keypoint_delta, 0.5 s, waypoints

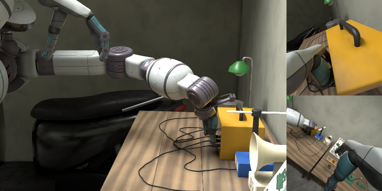R -172 130 1058, 0 100 0, 100 0 1, 119, tips 21 -14 152, 30 130 154, 6 130 155. L 266 520 1506, 18 98 -4, -3 -4 -100, 0, tips 22 -44 132, 27 -70 135, 9 -56 79. Base. Camera 558, 0 22 98, 100 0 0

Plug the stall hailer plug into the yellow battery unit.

R500500500 L497497500499500489500501509t502509500i499489499m500501506 B500500500
